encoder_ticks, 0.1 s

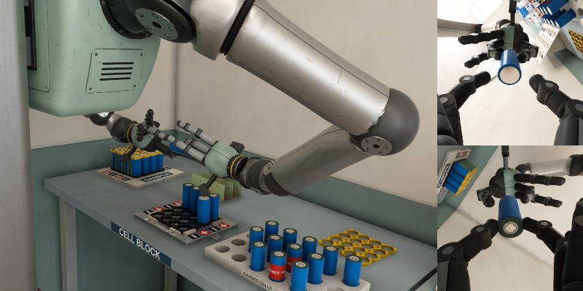R joints 54 46 -106 105 17 30 6, 413 53 214, 6 100 2, -70 3 71, 25, tips 0 -22 144, 23 84 143, 0 21 146, -23 78 145. L joints 51 63 -97 94 0 64 1, 420 145 211, -9 -100 2, 70 -8 -71, 47, tips 0 33 144, 23 -100 131, 0 -31 147, -23 -102 129. Torso joints 892. Base. Camera -371 -715 511, 73 64 -25, 67 -74 5
2658,2568,838,3240,2242,2386,2117,25,0,-22,144,23,84,143,0,21,146,-23,78,145,2634,2768,949,3118,2053,2777,2062,47,0,33,144,23,-100,131,0,-31,147,-23,-102,129,892,0,0,2048

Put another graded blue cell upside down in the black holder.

2658,2568,838,3239,2243,2387,2117,10,0,4,133,23,89,140,0,-17,126,-23,78,145,2626,2761,954,3113,2059,2782,2065,46,0,32,144,23,-103,129,0,-30,147,-23,-102,129,892,0,0,2048
